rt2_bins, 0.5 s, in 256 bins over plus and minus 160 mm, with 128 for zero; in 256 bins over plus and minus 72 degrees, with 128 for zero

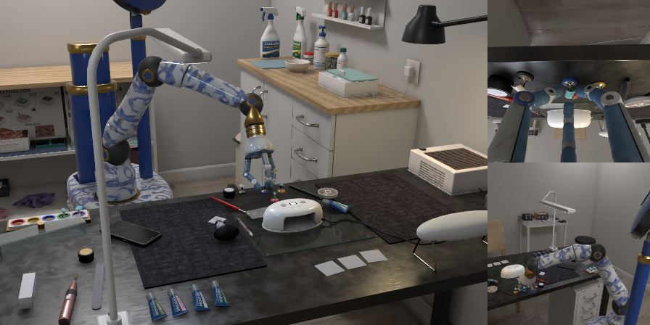R 548 315 778, 54 -11 -83, 58 77 27, 24, tips 0 -20 147, 17 10 147, -17 10 146. Base. Camera 1844 -475 1418, -82 45 -35, 48 88 0

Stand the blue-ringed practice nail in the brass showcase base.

0 129 128 126 128 128 128 230 128 132 128 124 125 128 131 126 128 128 128 128
